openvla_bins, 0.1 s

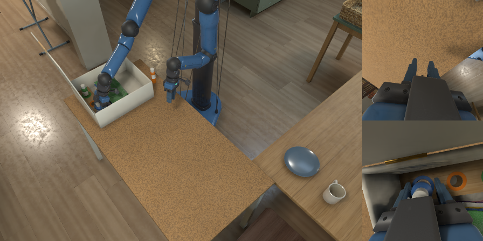R -492 -63 1725, -30 75 59, -63 -62 47, 60. L -59 -124 1632, -9 76 64, 43 -55 72, 30. Base. Camera 1408, -2 -59 -81

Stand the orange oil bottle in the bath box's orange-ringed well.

129 125 125 128 128 128 164 128 128 128 128 128 128 80 128 128 128
